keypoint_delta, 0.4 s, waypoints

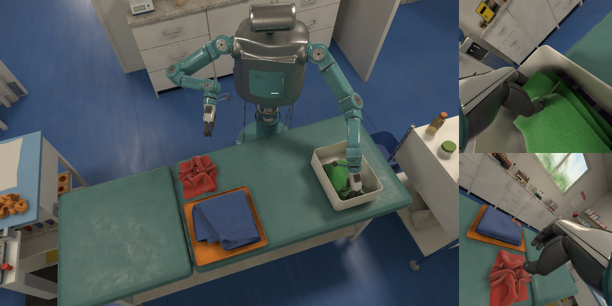R -182 1270 957, -6 95 -29, -21 -30 -93, 40, tips 15 20 124, 21 74 125, 4 75 125. L 511 1482 704, -2 100 8, -28 -8 96, 11, tips 16 -36 123, 21 -61 124, 4 -62 124. Base. Camera 2253, -6 84 54, 100 7 0

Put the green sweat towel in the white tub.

R500500500501501505499498496t500500500m500500500 L499474506505502480503498489t499500500i500499500m501500500 B500500500
